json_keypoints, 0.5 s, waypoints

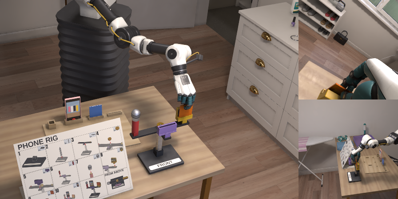R 633 -516 264, 1 1 -100, 67 -75 1, 0, tips 15 38 124, 24 53 126, 6 53 126, -10 43 56, -22 42 51. Base. Camera 932 -2029 1373, -24 78 -58, 94 33 5
{"arm": {"points": [630.9, -516.9, 384.3, 625.9, -508.8, 264.3, 639.2, -523.7, 264.4], "thumb": [15.0, 38.4, 124.5], "index": [24.1, 52.7, 126.1], "middle": [6.2, 53.3, 125.6], "ring": [-9.9, 42.7, 55.6], "little": [-21.8, 41.8, 50.5]}, "base": [0.0, 0.0, 0.000]}

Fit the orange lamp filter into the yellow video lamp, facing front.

{"arm": {"points": [630.8, -517.0, 384.2, 615.5, -497.2, 264.1, 649.5, -535.4, 264.3], "thumb": [14.9, 24.2, 124.5], "index": [24.0, 69.9, 125.2], "middle": [6.1, 70.2, 125.6], "ring": [-9.8, 42.4, 60.9], "little": [-21.9, 40.6, 54.7]}, "base": [0.1, 0.2, 0.000]}
